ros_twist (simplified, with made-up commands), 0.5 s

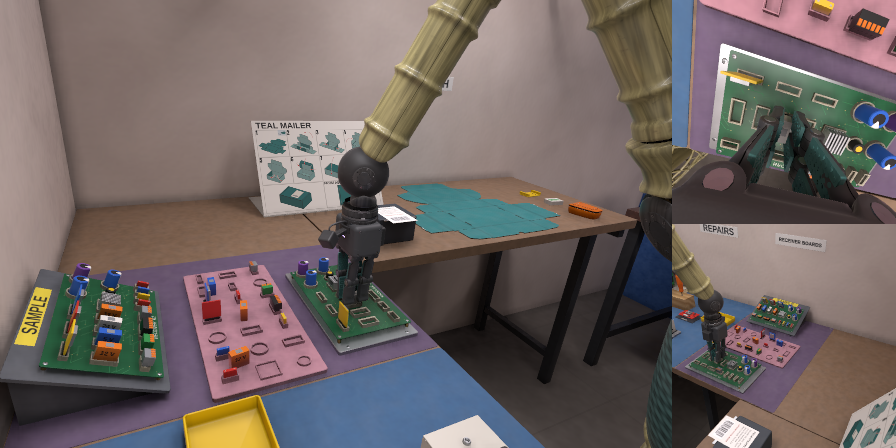R 588 -314 44, 0 0 -100, 42 -91 0, 12. Base. Camera 651 370 448, -3 -93 -37, -100 1 6

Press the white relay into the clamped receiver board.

twist: {linear: {x: 0.000, y: 0.000, z: 0.000}, angular: {x: 0.00, y: 0.00, z: 0.00}}
gripper: {position: 0.027}
cmd_vel: {linear: {x: 0.000, y: 0.000}, angular: {z: 0.000}}
